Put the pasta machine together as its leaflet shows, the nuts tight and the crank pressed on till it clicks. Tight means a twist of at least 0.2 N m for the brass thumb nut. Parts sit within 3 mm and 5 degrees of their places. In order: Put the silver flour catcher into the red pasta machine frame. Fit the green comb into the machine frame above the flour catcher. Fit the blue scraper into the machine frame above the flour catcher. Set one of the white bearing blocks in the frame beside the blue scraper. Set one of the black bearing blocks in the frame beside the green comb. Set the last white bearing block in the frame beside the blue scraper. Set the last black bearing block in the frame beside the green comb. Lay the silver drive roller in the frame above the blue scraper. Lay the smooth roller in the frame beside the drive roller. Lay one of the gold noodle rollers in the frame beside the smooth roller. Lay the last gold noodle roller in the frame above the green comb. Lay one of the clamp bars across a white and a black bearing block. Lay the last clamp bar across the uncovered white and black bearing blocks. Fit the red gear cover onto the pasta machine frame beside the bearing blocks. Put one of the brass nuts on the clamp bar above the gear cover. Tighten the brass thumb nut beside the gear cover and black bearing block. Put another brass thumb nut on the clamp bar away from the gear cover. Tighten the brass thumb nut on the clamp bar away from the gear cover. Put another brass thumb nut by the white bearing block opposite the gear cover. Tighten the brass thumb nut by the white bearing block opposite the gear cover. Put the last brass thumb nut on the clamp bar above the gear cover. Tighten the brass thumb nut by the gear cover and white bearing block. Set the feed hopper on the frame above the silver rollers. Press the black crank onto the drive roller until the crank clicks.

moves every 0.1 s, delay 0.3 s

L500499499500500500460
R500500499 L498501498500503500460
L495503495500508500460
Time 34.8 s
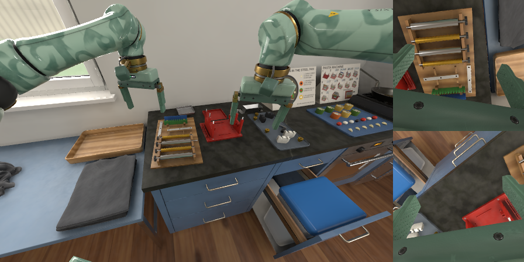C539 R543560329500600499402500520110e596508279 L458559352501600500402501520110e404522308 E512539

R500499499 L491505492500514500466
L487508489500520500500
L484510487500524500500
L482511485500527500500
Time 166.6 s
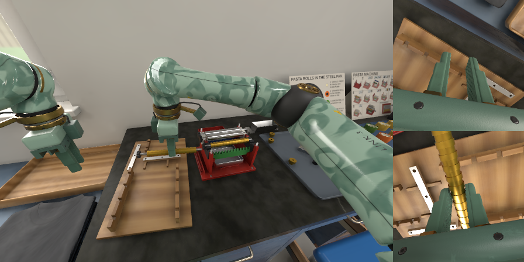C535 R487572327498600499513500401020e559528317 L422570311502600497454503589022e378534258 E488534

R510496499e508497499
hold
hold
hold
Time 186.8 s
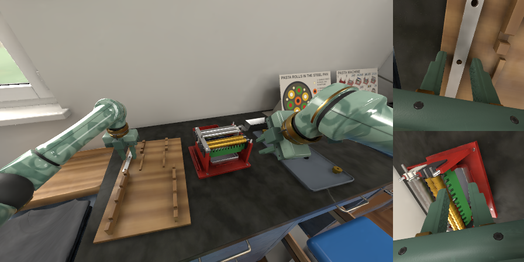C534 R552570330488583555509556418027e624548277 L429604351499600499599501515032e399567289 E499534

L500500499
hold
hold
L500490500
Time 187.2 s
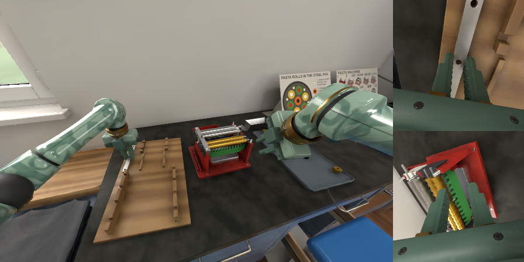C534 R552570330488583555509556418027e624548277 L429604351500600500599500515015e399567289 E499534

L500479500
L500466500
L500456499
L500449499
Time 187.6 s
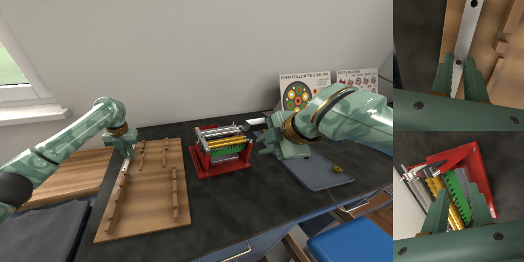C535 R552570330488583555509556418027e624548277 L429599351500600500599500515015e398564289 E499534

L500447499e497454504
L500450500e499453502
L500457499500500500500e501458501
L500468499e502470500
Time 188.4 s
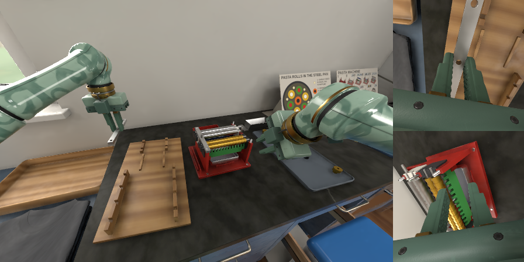C535 R552570330488583555509556418027e624548277 L429566351500600500599500515015e398535291 E499534

hold
B500500499
B500500489
B500500472
B500500455
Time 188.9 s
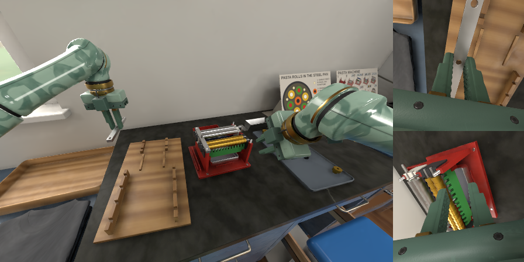C535 R552571330488583555509556418027e624548277 L429566351500600500599500515015e398535291 E499534

L502499500500500501500 B500500444
B500500439
B500500443
B500500455
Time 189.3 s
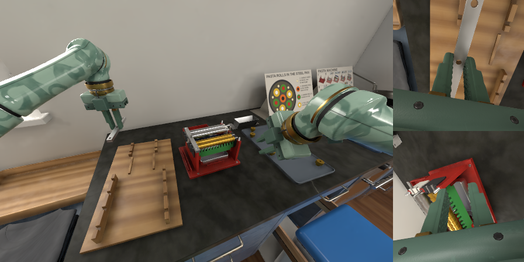C535 R553571330488583555509556418027e624548277 L429566351500600500599500515015e398535291 E499534

B500500472
B501498489
B504493498
B508486501
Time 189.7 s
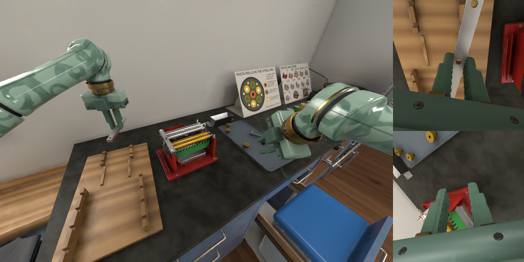C535 R552571330487583555509556418027e623548277 L429566351499600500599501515015e398535292 E499534

B513478501
B518470500
B521464500
B523461501
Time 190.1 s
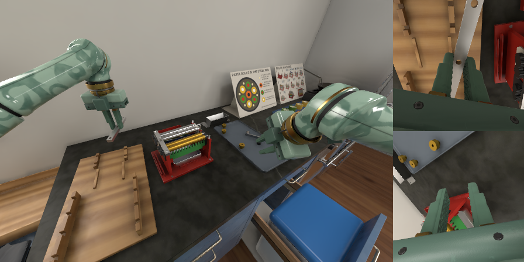C534 R553570330488583555509556418027e624548277 L429566352500600500599500515015e398535292 E499534

B524459501
B525458500
B524459500
B522462500
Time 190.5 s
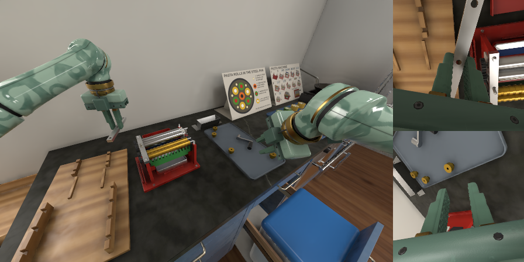C534 R552570330488583555509556418027e624548277 L429566351500600500599501515015e398535292 E499534

B519466500
B516473500
B512481500
B507489500
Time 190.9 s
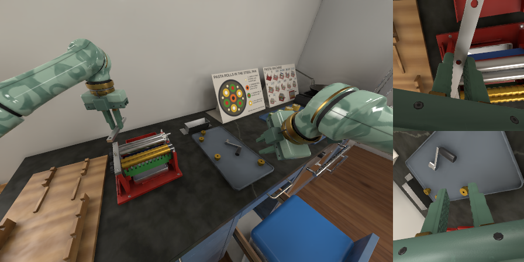C535 R552571330487583555509556418027e623548277 L429566351499600499599501515015e398535291 E499534

hold
R499499498
hold
hold
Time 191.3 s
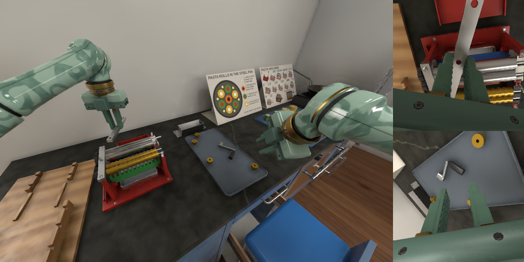C535 R552571330487583555509556418027e624548277 L429566351499600499599501515015e398535291 E499534

hold
L500499499
hold
hold
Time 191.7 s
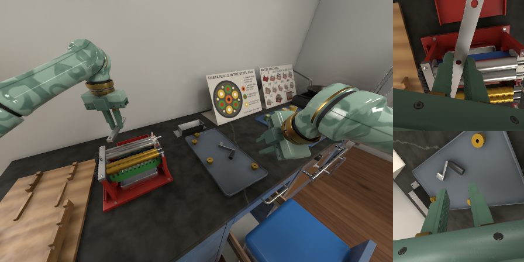C535 R553571330488583555509556418027e624548277 L429566351499600500599501515015e398535291 E499534

hold
L509500497500497500500
L520500495500494500500
L533500492500491500500
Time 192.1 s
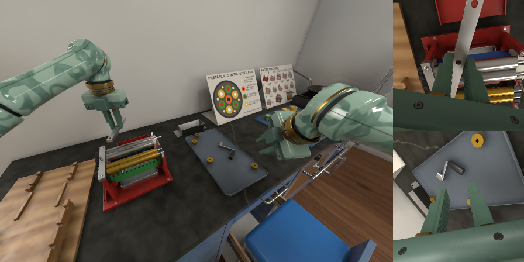C535 R553571330488583555509556418027e624548277 L429566351499600500599501515015e398535292 E499534

L542501491500488500500
L548502489500485500500
L551501488500485500500
L548501489500486499500
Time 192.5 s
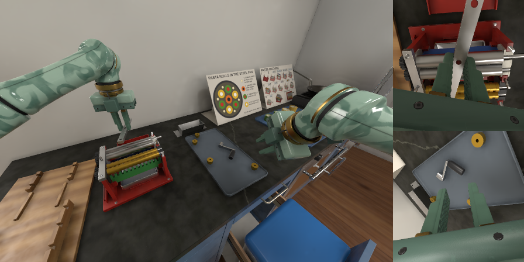C534 R553571330488583555509556418027e624548277 L444566348499600500595501530015e402533294 E499534

L540502491500488499500
L526507494500492499500
L513510496500496500500
L504507498
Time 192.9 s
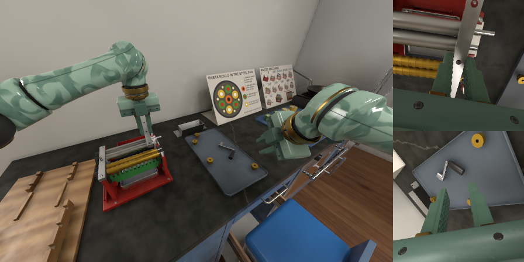C534 R553571330488583555509556418027e624548277 L463568345500600500588501548015e410529297 E499534

L501502499
hold
hold
hold
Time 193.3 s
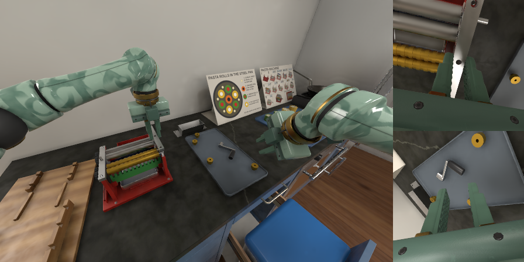C534 R553571330488583555509556418027e624548277 L465570344500600499587501550015e412530298 E499534

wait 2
L500500499
L501503500501499499500
L501505500
L500505500
L500505500
L500505499
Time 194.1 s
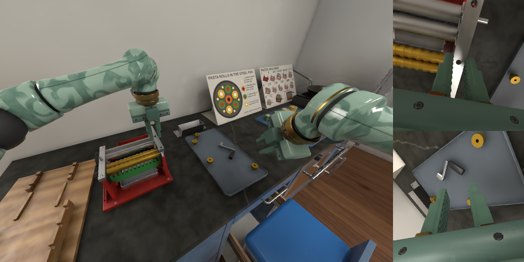C534 R553571330488583555509556418027e624548277 L465571344500600500586500550015e411531298 E499534

L500505499
L500505499
L500505500
L500505500
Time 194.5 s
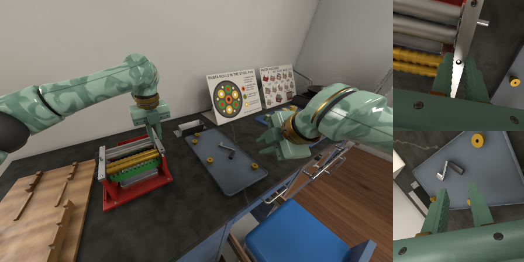C535 R553571330488583555509556418027e624548277 L465574344500600500586500550015e411533299 E499534

L500505499
L500505499
L500505499
L500504500
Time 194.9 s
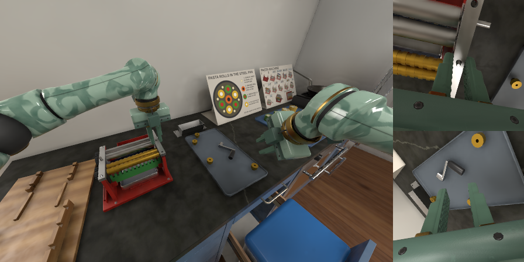C535 R553571330488583555509556418027e624548277 L465576344500600500586500550015e411535299 E499534

hold
hold
hold
L500501499500500500514
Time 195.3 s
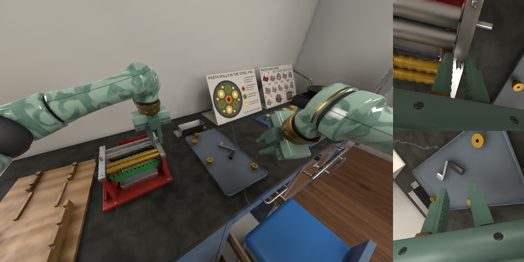C534 R553571330488583555509556418027e624548277 L465578344500600500586500550015e411536299 E499534

L500501499500500500511
hold
hold
L500494500
L500485500
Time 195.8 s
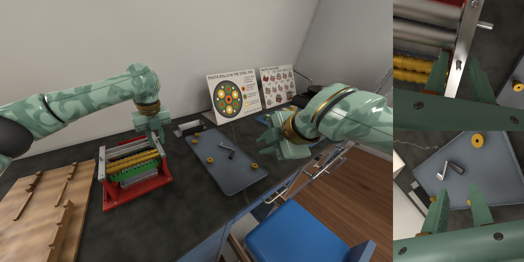C535 R553571330488583555509556418027e624548277 L465578344500600500586500550026e411536299 E499534

L497477505
L492473513500500500503
L485481525
L478496537500500500495
L474512543
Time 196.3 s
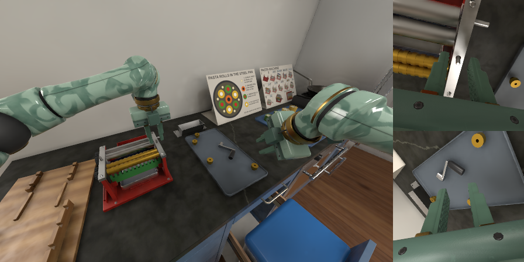C534 R553571330488583555509556418027e624548277 L464572346500600500586500550026e412531299 E499534

L475525541
L478535535
L482543528501500501500
L486546523
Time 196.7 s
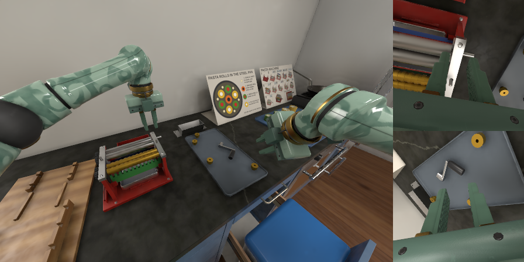C535 R553571330488583555509556418027e624548277 L455571361501600499586500550024e420535302 E499534

L489542519
L492533514
L494524510
L496514506
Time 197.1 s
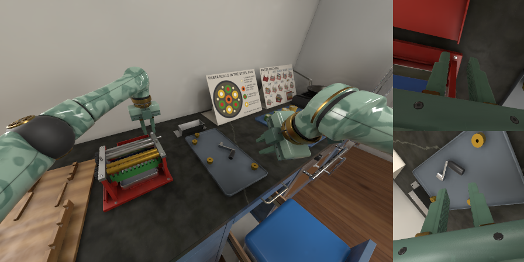C535 R553571330488583555509556418027e624548277 L448589372500600499586500550024e428544304 E499534

L498506503
L500501501500500500500
L500500500
hold
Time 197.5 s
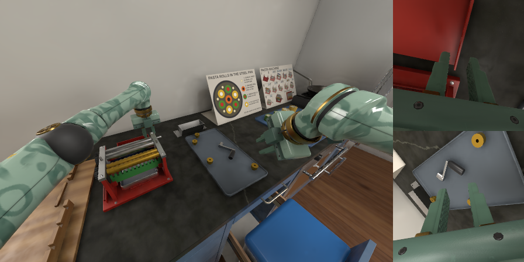C535 R553571330488583555509556418027e624548277 L445598376500600500586500550024e433546305 E499534

hold
hold
L500509500
L500518500
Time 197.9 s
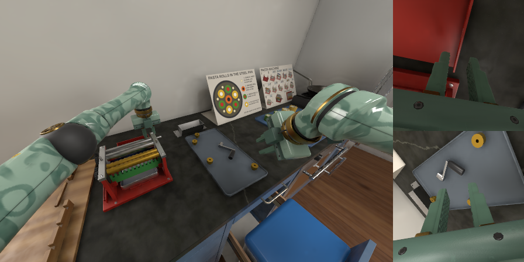C535 R553571330488583555509556418027e624548277 L445598376500600499586501550024e434546305 E499534

L500521501
L500517501501501500500
L500510500
hold
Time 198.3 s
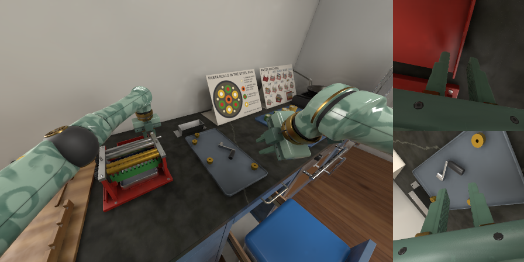C535 R553571330488583555509556418027e624548277 L445604376500600499586501550024e436549305 E499534

hold
L500499500500500500476
hold
hold
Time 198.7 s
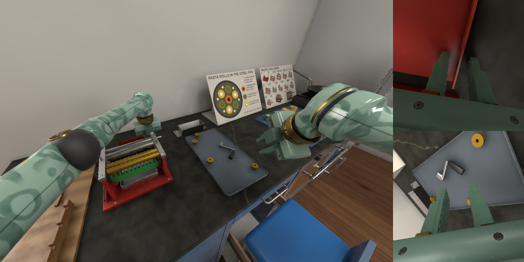C534 R553571330488583555509556418027e624548277 L445607377500600500587500550024e435550305 E499534

L500499499
hold
hold
L500489499
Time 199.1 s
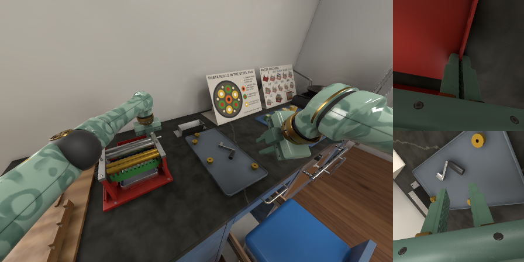C535 R553571330488583555509556418027e624548277 L445607377500600500587500550002e435550305 E499534

L500479499
L500468500
L500465499
L500468499
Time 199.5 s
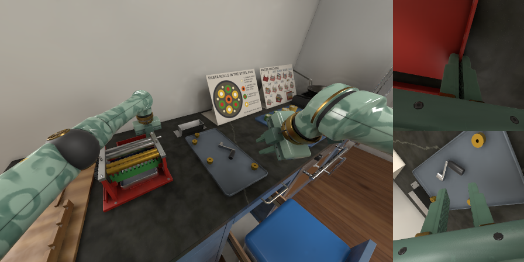C535 R553571330488583555509556418027e624548277 L445603377500600500587500550002e434549305 E499534

L500478499
L500489499
hold
L500499499500500501500
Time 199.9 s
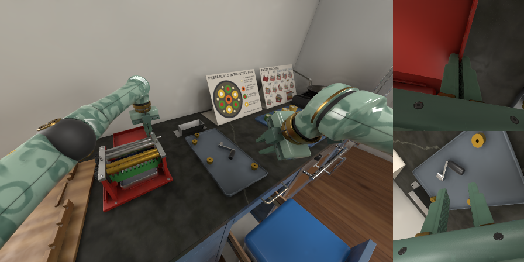C534 R553571330488583555509556418027e624548277 L445591377500600500587500550002e436542305 E499534

hold
B500500501
B500500508
B500499520
B499499535
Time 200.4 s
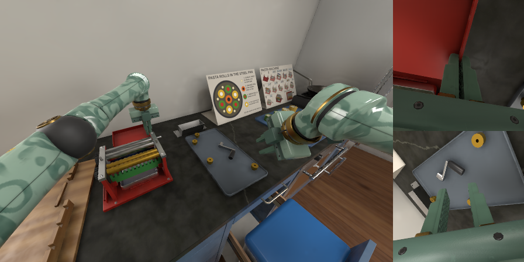C535 R553571330488583555509556418027e624548277 L445590377500600500587500550002e436542305 E499534

B499499549
B499499560
B499499569
B499499573
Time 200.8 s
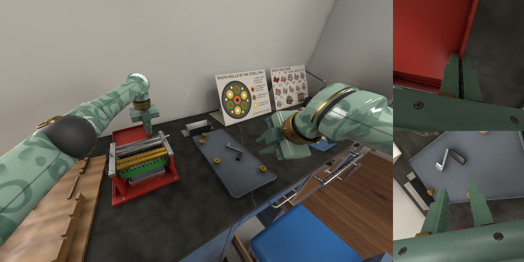C535 R552571330487583555509556418027e624548277 L445590377500600500587500550002e436542305 E499534

B499498575
B499498573
B499499568
B499499560
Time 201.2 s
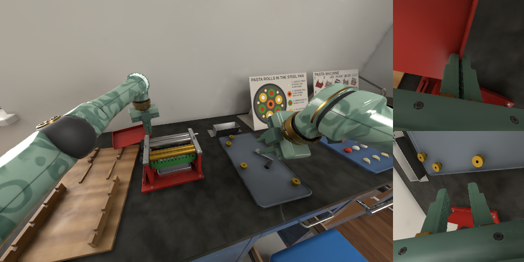C535 R553571330488583555509556418027e624548277 L445590377500600500587500550002e436542305 E499534

B500499549
B500499535
B500500520
hold
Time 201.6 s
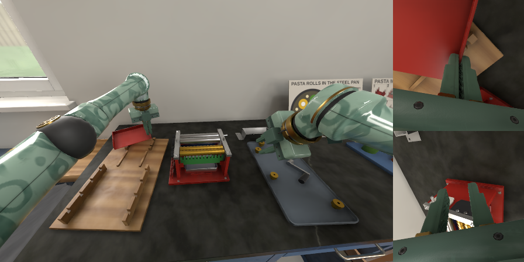C534 R553571330488583555509556418027e625548275 L445590377500600500587500550002e437542306 E499534

hold
hold
L506494498505501502500 B500500500
L513490495510502504500
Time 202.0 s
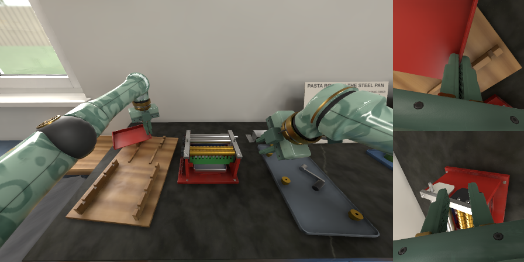C535 R553571330488583555509556418027e624548277 L445590377500600500587500550002e436542305 E499534

L520485490516503505500
R499498499500500500510 L528481487520504506500
R494494499499500500500 L534477485523505508500
R486488500498500500500 L537475484525505508500
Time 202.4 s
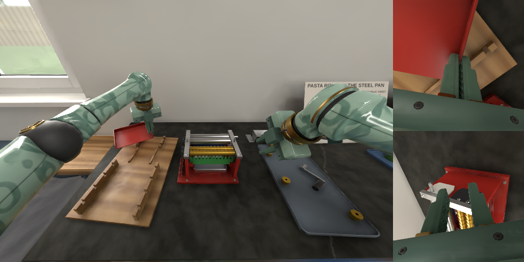C535 R553571330488583555509556418027e624548277 L450586375495599514588498547002e423545303 E499534

R477480500497500499500 L538473484526505508500
R470474500495501499500 L536473485525505508500
R464469501494501499500 L537472485526505509500
R461467501494500499500 L538472484527505509500
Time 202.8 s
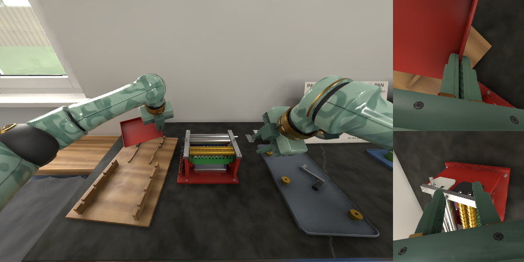C534 R547566330488584552509554416037e619544282 L465577369486587548592493540002e416544301 E499534

R460466500494500500500 L539473483526505509500
R460465500494500500500 L539476483526506509500
R461465501494500499500 L538481483526505509500
R460465501494500499500 L538485483526505509500
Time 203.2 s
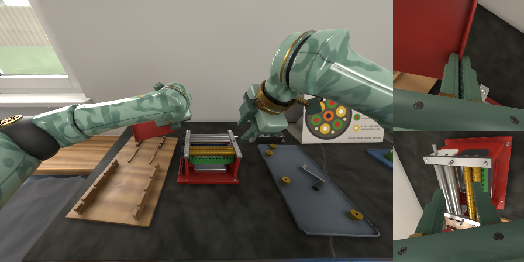C535 R531553331489589545509546411037e604529293 L481565363481560577595492530002e422539303 E499534

R460466500494501500500 L539486482526505509500
R461467500495501500500e456473502 L539486481527506509500
R465470500496500500500e458478500 L540486480527506509500
R470475500496500500500e465482497 L539486479526505508500
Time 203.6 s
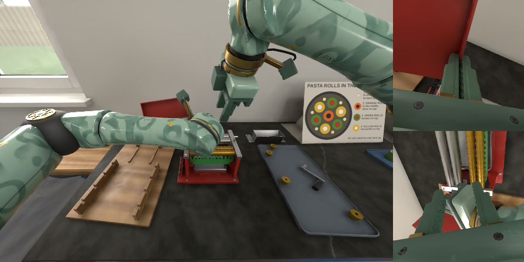C535 R515539332491593536509537407037e585513297 L497558356481525595598496520002e436539305 E499534

R479482501497500500500e473487497 L536487480523505508500
R487487500 L531489483520504507500
R493493499500500501500 L523492487515503505500
L515495491510502503500
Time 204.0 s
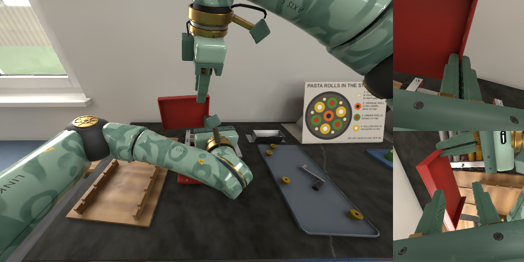C535 R502528332492595530509530405037e569505296 L513553348488486598599502513002e451543305 E499534

L507497495505502502500
R500500500
hold
hold
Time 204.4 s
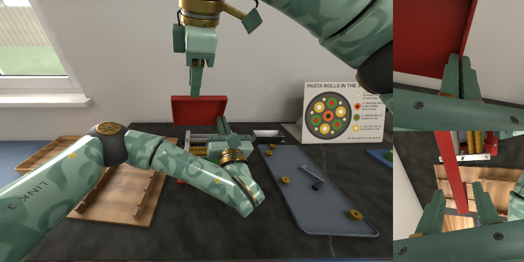C535 R500527332491595529508530405037e567504296 L521551344492470595599505510002e458545304 E499534

hold
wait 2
R499506502500501498500
R499512504500502497500
R499514505
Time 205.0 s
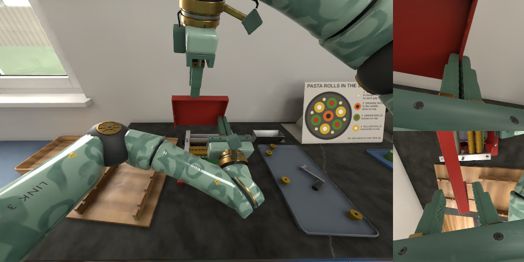C535 R500527332491595529508530405037e568505296 L521551344493470595599505509002e458544304 E499534

R499512503
R499507501
R500502500
hold
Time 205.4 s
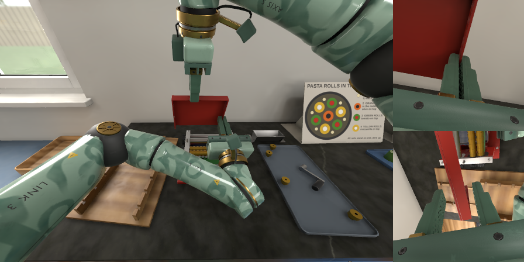C535 R500531334494595529507530405037e567507297 L521551344493470595599505509002e458544304 E499534

R500499499500500500464
hold
hold
hold
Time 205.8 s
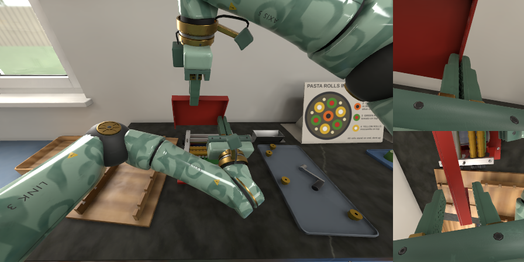C535 R500533335494595530508530405036e567507297 L521551344493470595599505509002e458544304 E499534

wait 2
Le502495500
Le507485498
L501499500e509477497
Le514469494
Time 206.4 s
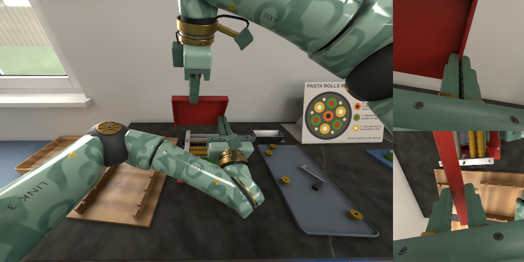C535 R500533334494595530508530405018e567507297 L520551344493470595599505509002e458544304 E499534

L500500499e516467492
L500500499500500501500e513477493
Le507489496
hold
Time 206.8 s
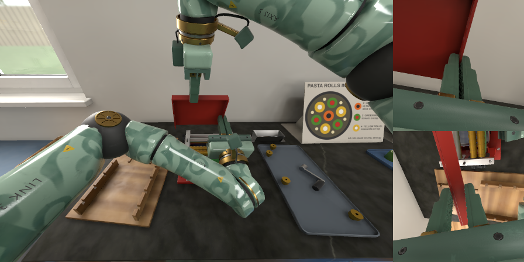C534 R500532334495595530507530405018e566507297 L521550344492470595599505509002e462533302 E499534

hold
hold
L500500499500500500519
hold
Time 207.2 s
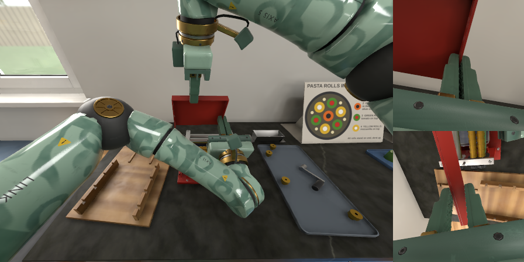C535 R500533334495595530508530405018e567507297 L521551345492470595599505510002e464531301 E499534

hold
hold
L501501495
L504504485499501500500e511492495
L500505479499500500500e531461480
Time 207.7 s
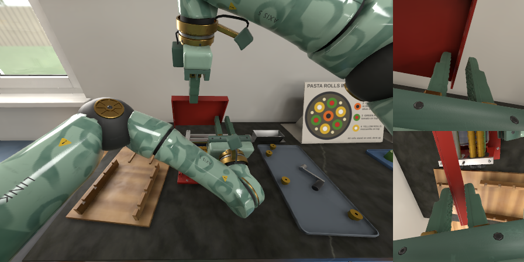C535 R500533334494595529508530405018e567507297 L521551344492470595599505510021e464531301 E499534

L492500477498497497500e538443467
L480497480495493492500e529448466
L466503485491489487500
R498499501500498500500 L456507490488486483500
